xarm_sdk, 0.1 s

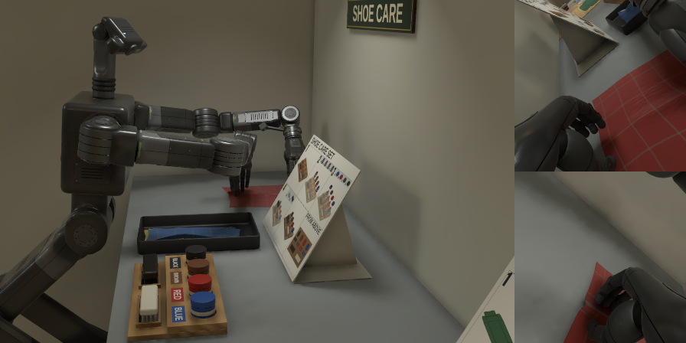R 421 235 14, 0 2 -100, -4 100 2, 27, tips 16 28 123, 21 68 124, 4 72 124, -12 71 122, -28 73 109. L 616 240 54, 0 -2 -100, -3 100 -2, 42, tips 15 -18 125, 21 -75 126, 4 -75 125, -13 -76 122, -28 -77 109. Base. Camera 244 -1722 602, 12 96 -25, 99 -13 0
right.set_servo_cartesian([420.7, 235.5, 14.3, 178.9, -0.1, -177.5])
right.set_gripper_position(238)
right.move_thumb(16.1, 28.1, 122.6)
right.move_index(20.7, 67.8, 124.3)
right.move_middle(3.9, 72.2, 124.4)
right.move_ring(-12.5, 71.0, 121.8)
right.move_little(-27.8, 73.0, 109.4)
left.set_servo_cartesian([616.0, 240.1, 53.9, -178.7, -0.3, -178.0])
left.set_gripper_position(368)
left.move_thumb(15.2, -18.3, 124.5)
left.move_index(21.0, -75.0, 125.6)
left.move_middle(4.1, -74.9, 125.2)
left.move_ring(-12.5, -75.8, 121.6)
left.move_little(-27.7, -77.4, 109.1)
base.move(0.0, 0.0, 0.0)

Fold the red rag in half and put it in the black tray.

right.set_servo_cartesian([420.1, 237.6, 14.9, 178.7, -0.1, -177.5])
right.set_gripper_position(125)
right.move_thumb(17.1, 41.1, 119.6)
right.move_index(20.7, 58.7, 122.3)
right.move_middle(3.9, 67.2, 123.4)
right.move_ring(-12.5, 66.6, 121.8)
right.move_little(-27.8, 68.6, 109.4)
left.set_servo_cartesian([615.4, 240.1, 54.4, -178.6, -0.3, -178.0])
left.set_gripper_position(366)
left.move_thumb(15.3, -18.3, 124.6)
left.move_index(21.0, -74.2, 125.6)
left.move_middle(4.1, -75.0, 125.2)
left.move_ring(-12.5, -75.8, 121.5)
left.move_little(-27.6, -77.6, 109.1)
